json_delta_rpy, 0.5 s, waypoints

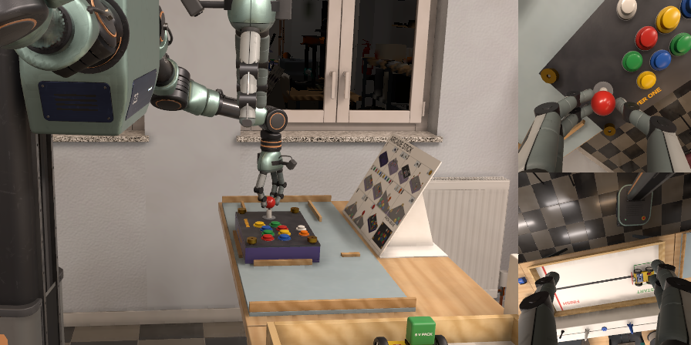R 330 -399 534, 0 0 -100, 0 100 0, 126, tips 0 -75 146, 12 74 147, -12 74 147. L 355 671 113, -1 0 -100, -59 -81 1, 28, tips 0 23 145, 12 -23 146, -12 -23 147. Base. Camera 357 -1232 649, -2 97 -23, 100 2 2

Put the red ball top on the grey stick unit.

{"right": {"position": {"x": -0.1, "y": 0.2, "z": 0.1}}, "left": {"position": {"x": -1.2, "y": 1.8, "z": -0.4}, "rotation": {"roll": -0.3, "pitch": -0.1, "yaw": -66.0}, "grip": 0.10, "thumb": {"thumb_x": 0.0, "thumb_y": -2.1, "thumb_z": -0.5}, "index": {"index_x": 0.0, "index_y": 3.4, "index_z": -0.5}, "middle": {"middle_x": 0.0, "middle_y": 1.9, "middle_z": -0.8}}, "base": {"forward": 0.1, "left": 0.0, "turn_left": 0.0}}
